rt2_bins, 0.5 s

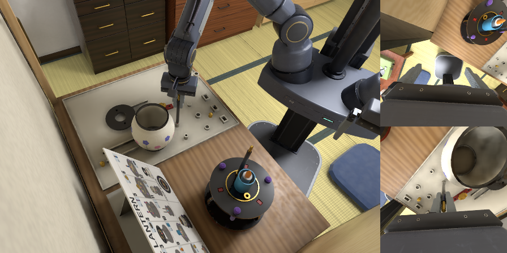R 440 -401 138, 0 0 -100, 43 -90 0, 11. L 430 117 339, 0 0 -100, 0 -100 0, 110. Base. Camera 954 -69 861, -51 -28 -81, -55 83 7

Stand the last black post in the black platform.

0 138 147 169 128 128 128 255 128 128 128 128 128 128 0 128 128 128
